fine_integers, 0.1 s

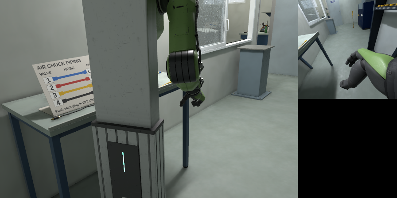R 223 -162 928, 33 53 -78, 76 -64 -12, 57, tips 15 11 125, 23 83 125, 6 83 125, -10 40 66. Base. Camera -885 -412 1343, 88 36 -32, 37 -93 -4
22343,-16220,92791,-24261,-10694,-7683,5714,1492,1068,12462,2322,8277,12541,628,8287,12494,-990,4021,6599,0,0,0

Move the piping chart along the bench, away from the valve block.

22363,-16215,92782,-24261,-10692,-7679,5734,1478,1056,12476,2321,8296,12541,626,8305,12497,-989,4021,6609,-980,-44,932
